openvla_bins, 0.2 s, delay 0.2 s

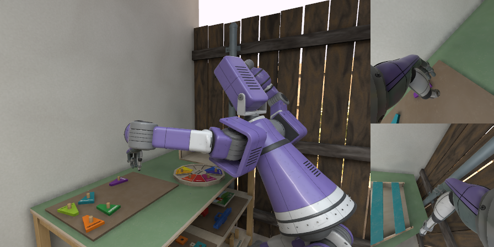R 351 -176 1405, 2 99 14, -21 -14 97, 96, tips 15 -12 123, 21 106 124, 4 106 125, -13 107 122. L -258 230 1095, 2 99 14, 62 10 -78, 39, tips 15 -20 125, 24 -73 125, 6 -74 125, -10 -40 66. Base. Camera 469, -2 -99 -14

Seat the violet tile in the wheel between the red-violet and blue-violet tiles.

128 128 128 128 128 128 255 128 128 128 128 128 128 128 128 128 128 128 128 105 134 126 129 138 129 103 128 128 128 128 128 128 128 128 128 128 128 128 128 128 128
